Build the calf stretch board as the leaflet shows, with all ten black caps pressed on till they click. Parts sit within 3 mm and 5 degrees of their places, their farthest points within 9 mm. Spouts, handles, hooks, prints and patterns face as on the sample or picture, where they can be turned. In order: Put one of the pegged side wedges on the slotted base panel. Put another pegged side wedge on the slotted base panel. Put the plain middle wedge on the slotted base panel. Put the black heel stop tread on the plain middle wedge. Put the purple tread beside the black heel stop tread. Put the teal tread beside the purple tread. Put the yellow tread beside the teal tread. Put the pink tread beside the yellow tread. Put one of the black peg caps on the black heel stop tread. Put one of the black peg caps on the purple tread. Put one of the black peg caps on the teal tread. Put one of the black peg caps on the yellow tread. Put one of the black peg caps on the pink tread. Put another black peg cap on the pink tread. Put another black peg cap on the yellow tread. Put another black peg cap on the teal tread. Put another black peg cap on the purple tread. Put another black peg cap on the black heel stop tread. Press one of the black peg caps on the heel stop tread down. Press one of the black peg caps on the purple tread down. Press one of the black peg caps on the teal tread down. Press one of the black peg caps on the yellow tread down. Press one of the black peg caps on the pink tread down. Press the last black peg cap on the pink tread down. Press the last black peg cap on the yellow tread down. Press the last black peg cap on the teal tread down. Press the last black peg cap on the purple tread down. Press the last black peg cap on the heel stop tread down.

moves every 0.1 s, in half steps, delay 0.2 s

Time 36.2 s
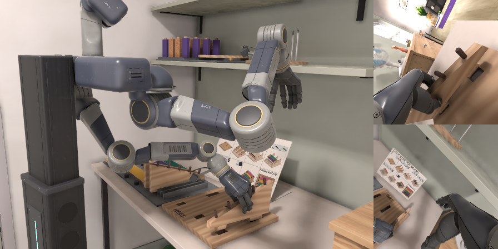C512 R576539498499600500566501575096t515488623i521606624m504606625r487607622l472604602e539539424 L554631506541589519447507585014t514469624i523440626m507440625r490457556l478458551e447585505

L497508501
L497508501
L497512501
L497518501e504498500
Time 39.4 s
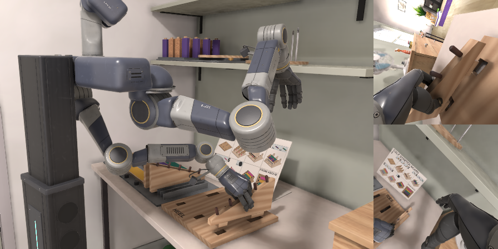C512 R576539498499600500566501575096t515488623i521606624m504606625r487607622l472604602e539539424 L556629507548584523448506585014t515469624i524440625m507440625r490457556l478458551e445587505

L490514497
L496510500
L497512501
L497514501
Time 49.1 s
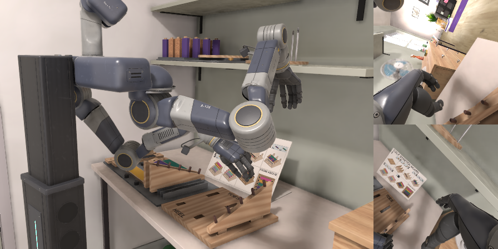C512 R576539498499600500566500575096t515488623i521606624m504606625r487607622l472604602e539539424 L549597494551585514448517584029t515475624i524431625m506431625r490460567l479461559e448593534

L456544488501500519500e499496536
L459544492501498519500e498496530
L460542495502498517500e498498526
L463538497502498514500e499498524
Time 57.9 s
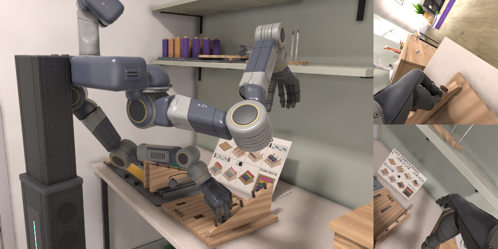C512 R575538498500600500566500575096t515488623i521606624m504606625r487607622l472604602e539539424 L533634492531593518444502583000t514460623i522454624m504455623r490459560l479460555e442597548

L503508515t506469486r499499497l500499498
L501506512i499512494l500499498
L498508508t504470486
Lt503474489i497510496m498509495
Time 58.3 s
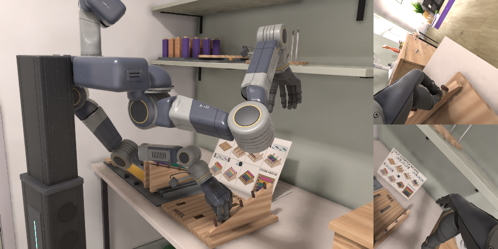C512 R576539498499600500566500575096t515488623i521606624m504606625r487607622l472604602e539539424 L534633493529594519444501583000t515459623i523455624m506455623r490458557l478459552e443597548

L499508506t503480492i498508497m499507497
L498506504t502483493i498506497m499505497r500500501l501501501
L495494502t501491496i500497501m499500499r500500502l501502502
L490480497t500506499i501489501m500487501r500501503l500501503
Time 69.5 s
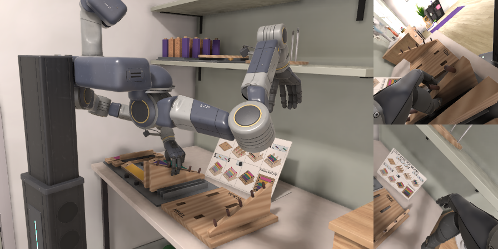C512 R576539498499600500566501575096t515488623i521606624m504606625r487607622l472604602e539539424 L488627584500600499444500583014t515468624i524440625m506440625r490460559l479460554e401558608

L513400489500462500500t502480493m500510495r500499499e481438510
L523430483500434500500t502481494i498509497e483434507
L525460482500426500500r500498499e493430505
L525478482500430500500t502479493e509426500
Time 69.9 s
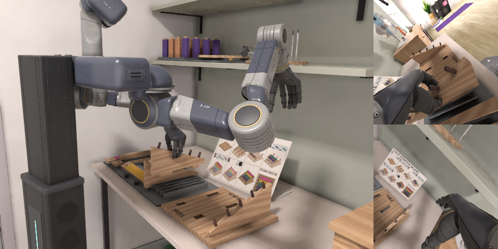C512 R576539498499600500566501575096t515488623i521606624m504606625r487607622l472604602e539539424 L489606583500600500433500574014t514469624i524440625m507440625r490458556l478458551e398546611

L524488483498436499500e530422495
L522488484498440499500
L519488485498444499500e547418484
L518490482498446499500e553436480
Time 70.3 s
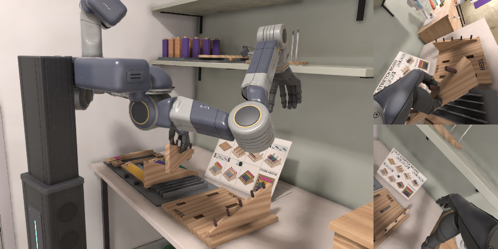C512 R576539498499600500566501575096t515488623i521606624m504606625r487607622l472604602e539539424 L495601580500600500405500531014t514469624i524440625m506440625r490457556l478458551e399530611

L520488483498444499500
L522488484500440500500
L526486484500432500500e568502486
L527484483498424499500e588504474
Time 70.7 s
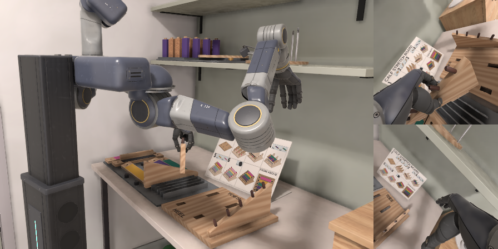C512 R576539498499600500566500575096t515488623i521606624m504606625r487607622l472604602e539539424 L500599576500600499400500490014t514469624i524440625m506440625r490457556l478458551e409516608

L531482480498418499500e597502465
L532484478500416500500e605504455
L529484479500416500500e603506446
L529484479500418500500e598510438
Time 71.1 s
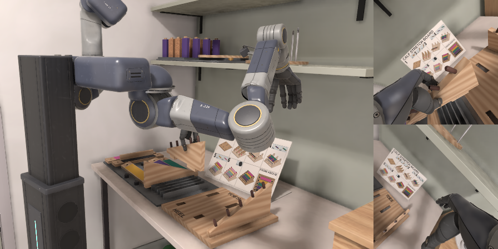C512 R576539498499600500566501575096t515488623i521606624m504606625r487607622l472604602e539539424 L506596573500600499416500446014t514469624i524440625m506440625r490457556l478458551e426517603

L529488479499418502500e591518435
L529490479499418502500e584524431
L529498479500418500500e576534429
L529508479500418500500e571544424
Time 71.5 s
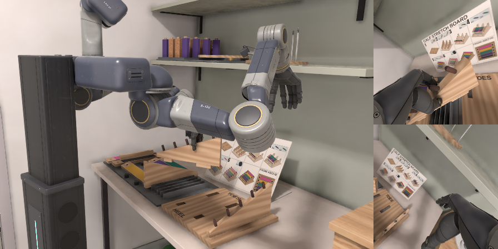C512 R576539498499600500566501575096t515488623i521606624m504606625r487607622l472604602e539539424 L514593568501600499470499405014t514469624i524440625m506440625r490457556l478458551e447519590

L528532481499422502500e564552421
L527556483500428500500
L520580488502444501500
L510602494500466500500
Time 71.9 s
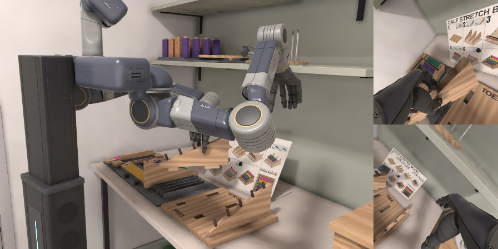C512 R576539498499600500566500575096t515488623i521606624m504606625r487607622l472604602e539539424 L521596563500600499530499405014t514469624i524440625m506440625r490457556l478458551e463528574

L501598498501486498500
L497574501e507544474
L497540501501500498500e506522480
L497514501t503479493m499511495e504506488
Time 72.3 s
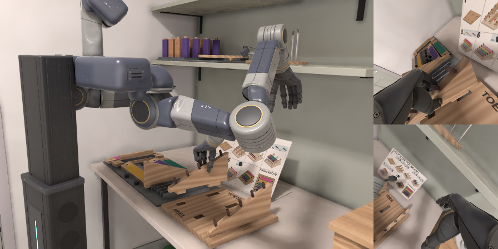C512 R576539498499600500566501575096t515488623i521606624m504606625r487607622l472604602e539539424 L524617561500600499556500417014t514469624i524440625m506440625r490457556l478458551e469544562

Le503502495
hold
hold
L496502503503500499500
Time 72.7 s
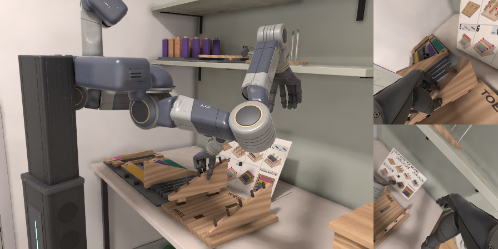C512 R576539498499600500566500575096t515488623i521606624m504606625r487607622l472604602e539539424 L524622561500600500556500417014t515469624i524440625m506440625r490457556l478458551e469547560

L497510505
L496512503503500499500
L496510503
L497510501
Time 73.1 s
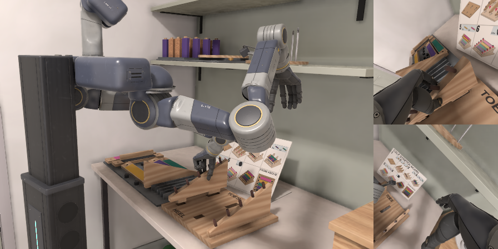C512 R576539498499600500566501575096t515488623i521606624m504606625r487607622l472604602e539539424 L525624562500600501556501417014t515469624i524440625m506440625r490457556l478458551e469548559

L497512501
L496514498
L496520498
L496520498
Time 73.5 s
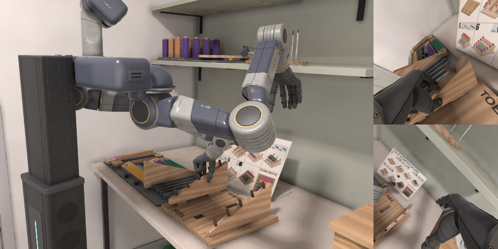C512 R576539498499600500566500575096t515488623i521606624m504606625r487607622l472604602e539539424 L525626562500600502557501418014t515469624i524440625m506440625r490457556l478458551e469549558

Lt502478492m499512495
hold
Lt502477492i499510497
Lt502482494i499508497m500509496
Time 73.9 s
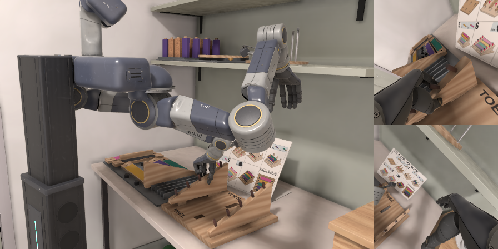C512 R576539498499600500566500575096t515488623i521606624m504606625r487607622l472604602e539539424 L525628562501600502557501418014t515469624i524440625m506440625r490457556l478458551e470551557

L494506499t501494499i500503500m500503499
L496502500t500501500i500499500m500499500
L497500501t500502500i499498500m500498500
Lt500503500i499496500m500497500
L496498498t500503500i500495500m500496500
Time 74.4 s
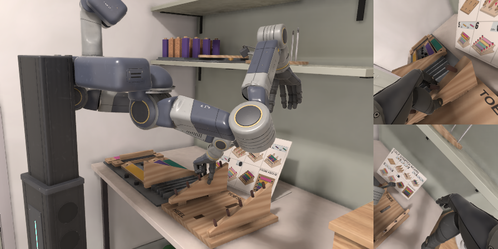C512 R576539498499600500566500575096t515488623i521606624m504606625r487607622l472604602e539539424 L525628562501600502556501417016t515470625i524439626m505439625r490457556l478458551e469551557

Lt500504500i500494500m500494500r500502504l500502504
L496494500t500502500l500501503
L496486500m501497501r500502507l501502506
L497466501r500501504
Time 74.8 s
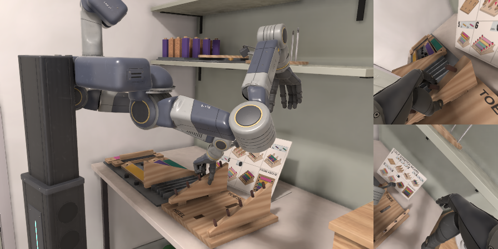C512 R576539498499600500566500575096t515488623i521606624m504606625r487607622l472604602e539539424 L525628562500600502556501417026t514475624i523433626m505434625r490458558l478460553e469551557

L496446500r500500504l500500503
L496436500r500500502l500500502e499458515
L496440500r500500502l500500502
L496462500r500500502
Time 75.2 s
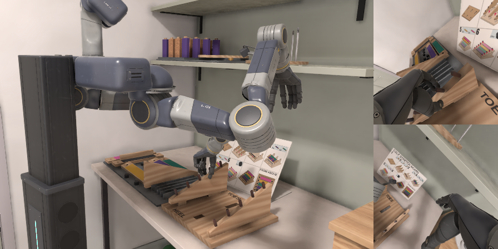C512 R576539498499600500566501575096t515488623i521606624m504606625r487607622l472604602e539539424 L525620562501600502556501417028t514475624i523432626m506432626r490459563l478461558e469547560

hold
Lr500501501
L498500499
hold
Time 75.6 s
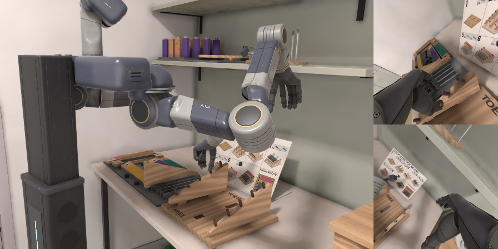C512 R576539498499600500566500575096t515488623i521606624m504606625r487607622l472604602e539539424 L525613563501600502556501417028t514475624i523432626m506432626r490459566l478461559e469541562

L496496498t501495500i500505500m500505500
L494476499500506500500i500506500m500506500
L494456499500516500500t500495500i500506500m500506500
L489460494498540504500t500496500i500506500m500506500
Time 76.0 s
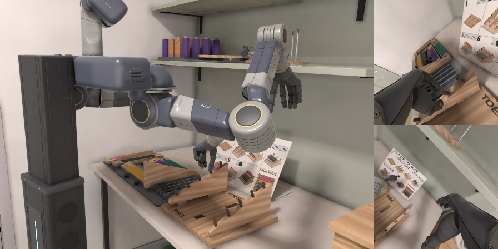C512 R576539498499600500566501575096t515488623i521606624m504606625r487607622l472604602e539539424 L525613562500600502556501417024t515473624i523434626m506434626r490460566l478461559e469541562

L484476492496564507500t500496500i500506500m500506500e479464545
L482488491498578508500t500496500i500506500m500506500e476462546
L483494489500582509500t500495500i500506500m500506500e473462542
L482500486500582509500t500495500i500506500m500506500e472468542
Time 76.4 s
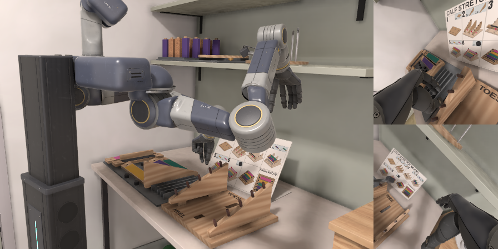C512 R576539498499600500566500575096t515488623i521606624m504606625r487607622l472604602e539539424 L523606561497600500523501403011t515467624i523442626m506442626r490460566l478461559e466534570

L482502486502580510500t500495500i500506499m500505499e470474541
L482504486504580509500t500495500i500504499e468478540
L481506485504582509500t500495500e466478539
L480506487505582507500t500496498i500502499m500502499e465478536
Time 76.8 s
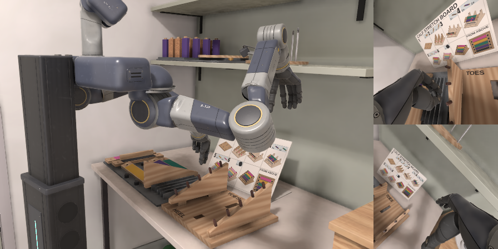C512 R576539498499600500566500575096t515488623i521606624m504606625r487607622l472604602e539539424 L520606559492600504469501405000t515462625i524448626m506448626r490460566l478461559e460527579

L480508487505580507500t501487495i498506498m499507497r500499498l501500499e464480535
L480510487508580506500t501485494i498508497m499508496r500500497l501500497e461480536
L481510485509582505500t501495498i499503499m500503499e463484532
L480510487508582502500t500498500i500501500m500501500r500500497l501500497e458484532
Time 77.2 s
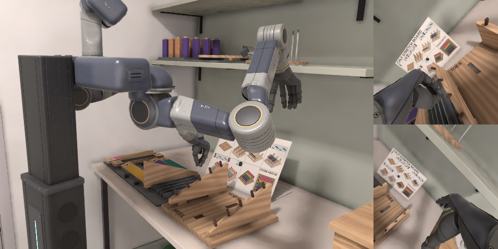C512 R576539498499600500566500575096t515488623i521606624m504606625r487607622l472604602e539539424 L516608556491598515416501446000t515458624i523450625m506451625r490460565l479461559e452522587

L480512487509582500500r500500497l500500498e456484531
L479514489509580500500t500497499i499502499e458484528
L481514490509580500500m500501499r499499498l500499499e465482520
L481516490508582497500r499499500l500499500e475480509
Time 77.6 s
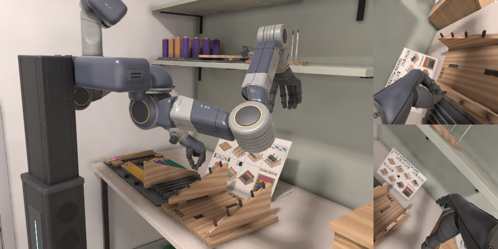C512 R576539498499600500566500575096t515488623i521606624m504606625r487607622l472604602e539539424 L512610553502597525400501506000t515459624i524450626m506450625r491460561l479461555e443518593

L482520491507582495500t500496499e488474498
L486528493507578495500
L488534496505570494500
L496540500502546496500
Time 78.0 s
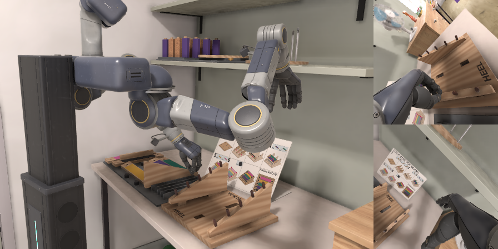C512 R576539498499600500566500575096t515488623i521606624m504606625r487607622l472604602e539539424 L510614552517595525417500556000t515459624i523450625m506450625r490459561l479460555e438513596

L504544505501522498500
L508538506500508500500
L506530505
L503522504
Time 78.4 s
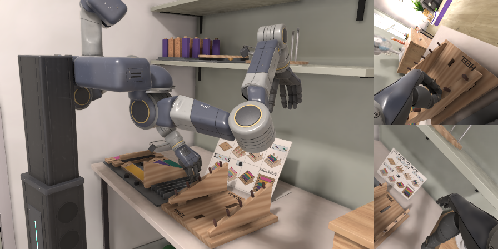C512 R576539498499600500566501575096t515488623i521606624m504606625r487607622l472604602e539539424 L510624552528594520443500582000t515459624i523450625m506450625r490459561l479460555e441515594

L500524504t501493498i499504499m500504499
L503534508
L508540511r500500501l500501501
L509536518t501490497m500502500
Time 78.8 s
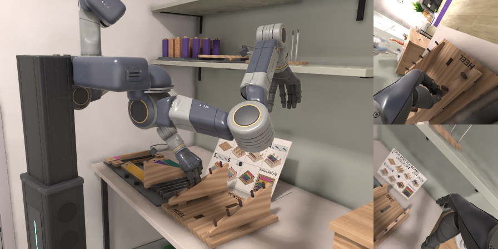C512 R575539497500600500566500575096t515488623i521606624m504606625r487607622l472604602e539539424 L510627551529594519444500583000t515460625i523452625m506452624r490459561l479460555e443519594

L509542518
Lt502488496i499503499m499503499l501500500
Lt502486496i499504499r500500499
L506524519t502485495m499504498l501499499
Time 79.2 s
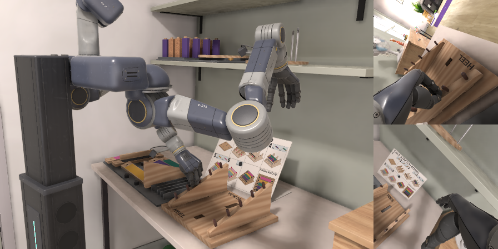C512 R575538497500600500566500575096t515488623i521606624m504606625r487607622l472604602e539539424 L511628551530594519444501583000t514461625i522453624m506453624r490459562l478461556e443521595

L502510517
L503508515t502484494i499506498m500505498r500499499
L502508513
Lt502483493i498508497m500506497r500499499l500500499
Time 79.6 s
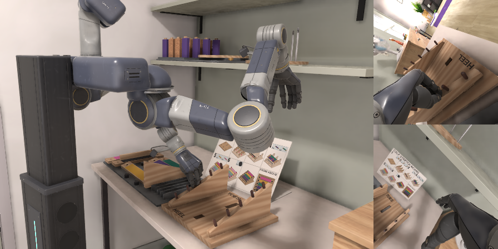C512 R576539498499600500566500575096t515488623i521606624m504606625r487607622l472604602e539539424 L511628551528594519444500583000t515459625i523452625m505453624r490459561l479460555e443521594

Lt502482493
Lt502481492m499507496r500500499l500500499
L502510514t502480491i497508496r500500499
L501512516t502479491m500508496l500500499
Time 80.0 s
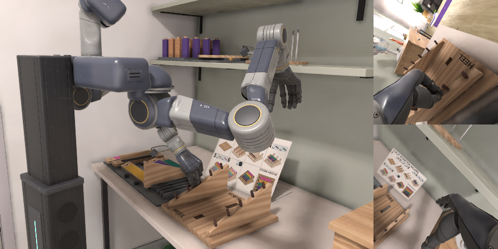C512 R576539498499600500566500575096t515488623i521606624m504606625r487607622l472604602e539539424 L511628552529594519444500583000t515459624i524453625m506453624r490458560l479460554e443520594

L498512517t502478491i496510496r500499499
L497514519t502478490m501506497r500499498
Lt501483492i495509496m500504497
L497514514t500489495i496507497m501501499r499500500
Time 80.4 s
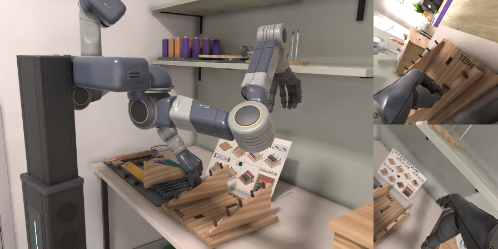C512 R576539498499600500566500575096t515488623i521606624m504606625r487607622l472604602e539539424 L511628552529594518444501583000t516456623i525451625m505456623r490458559l478460553e443520595

Lt500496498i498505498m501498501r500501501
Lt500497499i499504498m501497501r500501502l501500502
Lt500495498r500501502
Lt500494498i498505498m500499500r500500502
